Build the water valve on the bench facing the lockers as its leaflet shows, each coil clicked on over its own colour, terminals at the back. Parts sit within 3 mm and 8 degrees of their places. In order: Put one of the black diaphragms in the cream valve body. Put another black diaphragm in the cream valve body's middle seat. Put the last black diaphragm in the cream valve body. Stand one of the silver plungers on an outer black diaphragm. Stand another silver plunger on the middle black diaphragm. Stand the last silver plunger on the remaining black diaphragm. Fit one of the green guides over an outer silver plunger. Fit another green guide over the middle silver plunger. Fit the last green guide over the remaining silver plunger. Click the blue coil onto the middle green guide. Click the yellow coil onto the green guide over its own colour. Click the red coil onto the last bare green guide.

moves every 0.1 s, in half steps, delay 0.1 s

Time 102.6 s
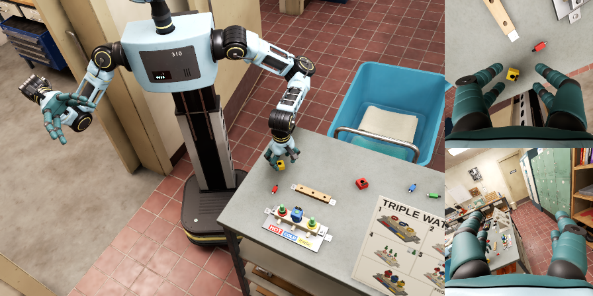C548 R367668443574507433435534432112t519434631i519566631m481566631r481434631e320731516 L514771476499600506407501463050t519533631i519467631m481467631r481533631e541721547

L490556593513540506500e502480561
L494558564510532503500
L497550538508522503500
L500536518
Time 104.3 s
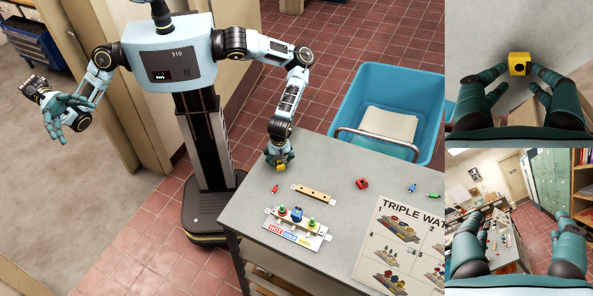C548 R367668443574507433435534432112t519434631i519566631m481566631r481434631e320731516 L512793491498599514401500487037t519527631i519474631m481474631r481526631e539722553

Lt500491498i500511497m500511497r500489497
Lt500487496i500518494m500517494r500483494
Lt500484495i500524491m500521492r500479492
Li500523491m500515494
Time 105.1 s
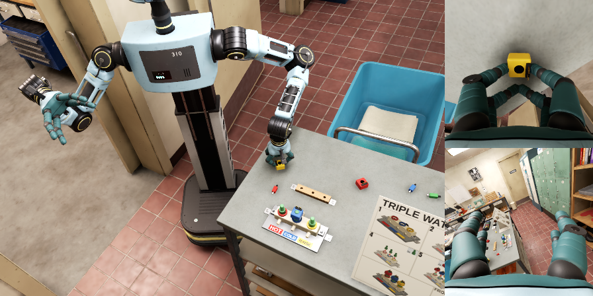C548 R367668443574507433435534432112t519434631i519566631m481566631r481434631e320731516 L512791491498599514401499490027t519521629i519478630m481495624r481505624e540720553

L524398455500576500500e539436447
L533398430500592500500i500554453
L541412404500598500500
L547428387500600500500
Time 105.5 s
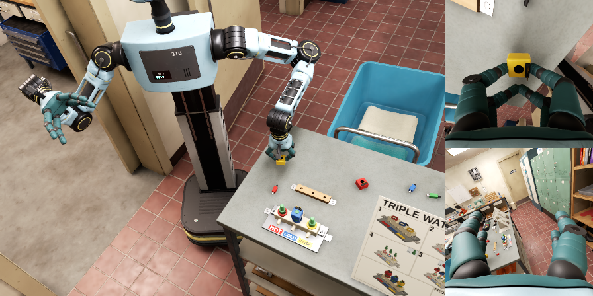C548 R367668443574507433435534432112t519434631i519566631m481566631r481434631e320731516 L516776483504599513405500531026t519521629i519479630m481495625r481504625e546710542

L550444375500598500500
L549456369500598500500
L546468365498600500500
L542476360498600500500
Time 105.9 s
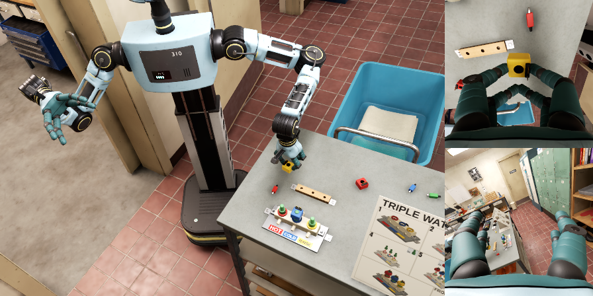C548 R367668442574507433435534432112t519434631i519566631m481566631r481434631e320731516 L524767463510599510435499576026t519521629i519479630m481495625r481504625e544712527

L541484358498600500500
L539490356498600500500
L535496357498600500500
L535500357496600499500
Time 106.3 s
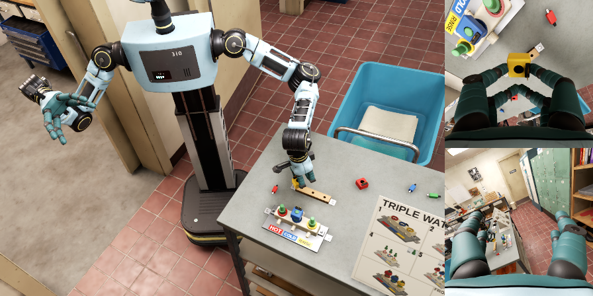C548 R367668442574507433435534432112t519434631i519566631m481566631r481434631e320731516 L531765439513599503485499599026t519521629i519479630m481495625r481504625e536716511

L531504367496594499500
L526512380496586499500
L518518406496570498500
L510524439496550498500
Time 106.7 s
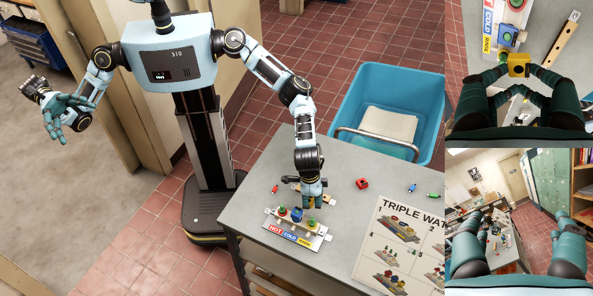C548 R367668442574507433435534432112t519434631i519566631m481566631r481434631e320731516 L537766418512599496535499594026t519521629i519479630m481495625r481504625e526713495

L504522466496532498500
hold
hold
hold
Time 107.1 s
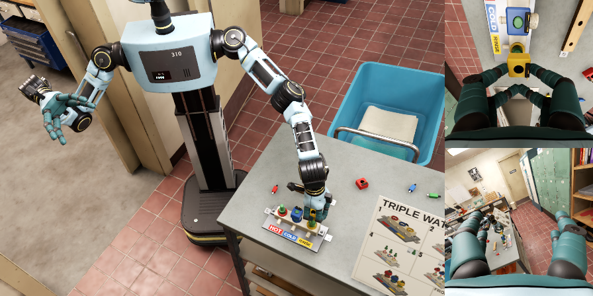C548 R367668443574507433435534432112t519434631i519566631m481566631r481434631e320731516 L538769412512599493551500586026t519521629i519479630m481495625r481504625e522712492

hold
Lt499461477i500554452
hold
hold
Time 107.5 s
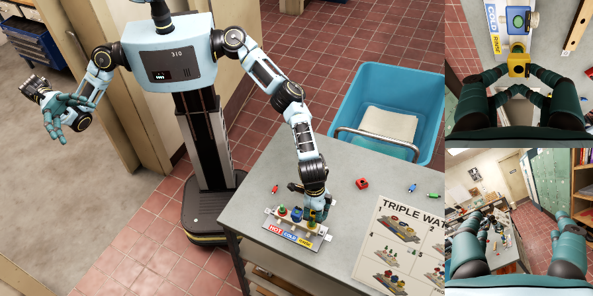C548 R367668442574507433435534432112t519434631i519566631m481566631r481434631e320731516 L538770411512599493552500586026t518521629i519479630m481495625r481504625e522712492

L498498504
hold
hold
L498498502
hold
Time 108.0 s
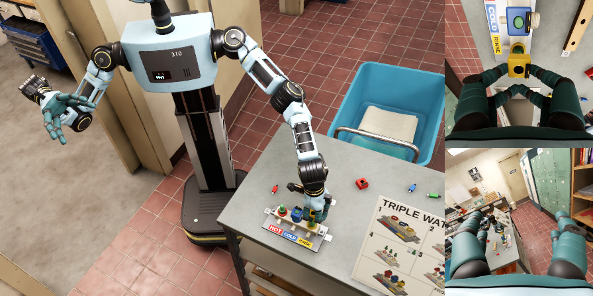C548 R367668443574507433435534432112t519434631i519566631m481566631r481434631e320731516 L538770411512599493552500586026t517521629i519479630m481495625r481504625e522712492

hold
hold
L499500504499496504500
L498502504499494508500
L498510504
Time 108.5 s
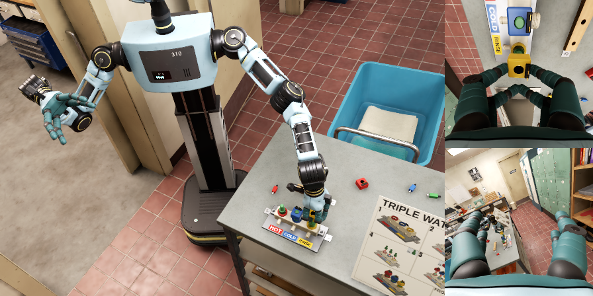C548 R367668443574507433435534432112t519434631i519566631m481566631r481434631e320731516 L537770411511599493551500586026t517521629i519479630m481495625r481504625e522712492

L498518504
L499524504
L498526504
L498526504
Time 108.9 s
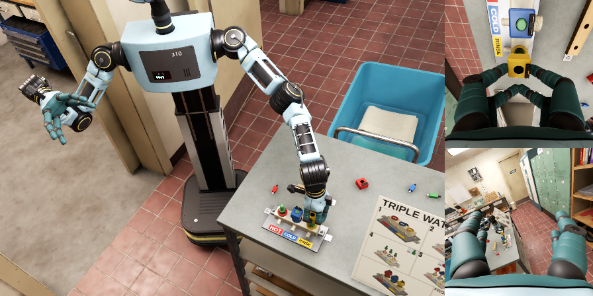C548 R367668443574507433435534432112t519434631i519566631m481566631r481434631e320731516 L537773411509599493549502587026t517521629i519479630m481495625r481504625e521713492

L498528504498500500500
L499526504
L499526504t502462477i499553451
L499522504
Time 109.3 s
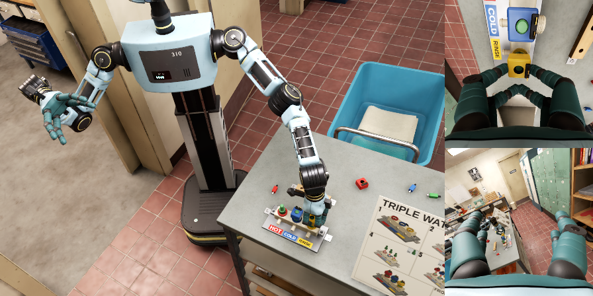C548 R367668443574507433435534432112t519434631i519566631m481566631r481434631e320731516 L537778411509599492549502587026t517521629i519479630m481495625r481504625e520714491

L498520502
L498524502
L498526502
Lt499461476i500553454
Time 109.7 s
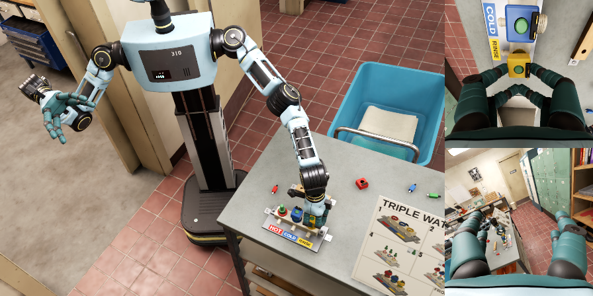C548 R367668443574507433435534432112t519434631i519566631m481566631r481434631e320731516 L537778411509599491549503587026t520521629i519479630m481495625r481504625e519714490

hold
hold
hold
L498514504
L498504504
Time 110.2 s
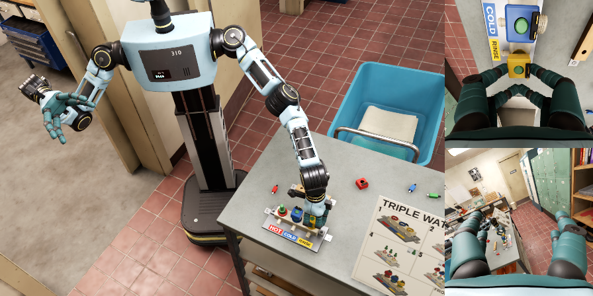C548 R367668443574507433435534432112t519434631i519566631m481566631r481434631e320731516 L537779411508599492549503587026t519521629i519479630m481495625r481504625e518714490

L498496502
L498492502
L496490503
hold
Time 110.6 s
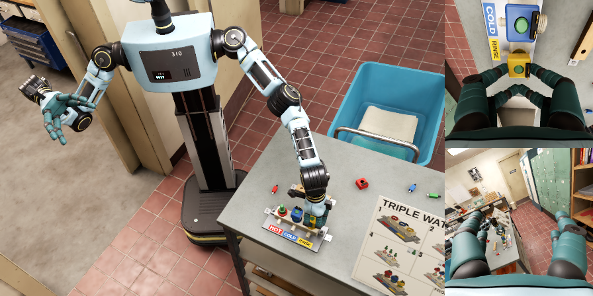C548 R367668442574507433435534432112t519434631i519566631m481566631r481434631e320731516 L537778411509599492549502587026t519521629i519479630m481495625r481504625e520714491

hold
hold
hold
L496494501t500478491i500534483m500521486r500480486
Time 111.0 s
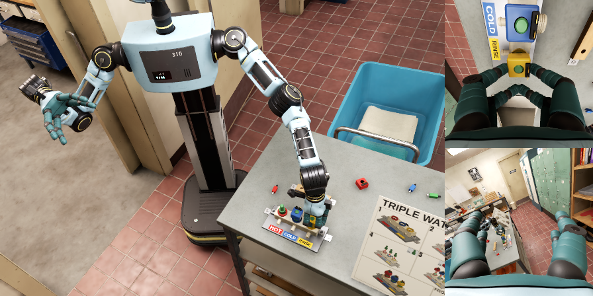C548 R367668442574507433435534432112t519434631i519566631m481566631r481434631e320731516 L537778411509599492549503587026t519521629i519479630m481495625r481504625e520715492

L496496501t500501500i500501500m500499500r500499500
L496498501t500502500i500498500m500498500r500502500
Lt500503500i500496500m500496500r500504500
L498498504t500507501i500492500m500486503r500515503
Lt499509501i500492500m500483504r500518504
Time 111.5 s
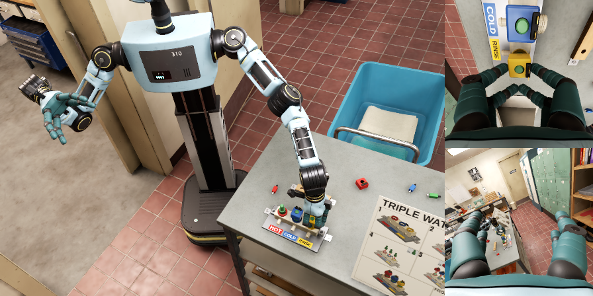C548 R367668443574507433435534432112t519434631i519566631m481566631r481434631e320731516 L537778411509599492549503587034t519525630i519475631m481491625r481508625e520714491

Li500495500m500483504r500517504
Lt499501500m500488503r500512503
Lt500498500m500492502r500508502
hold
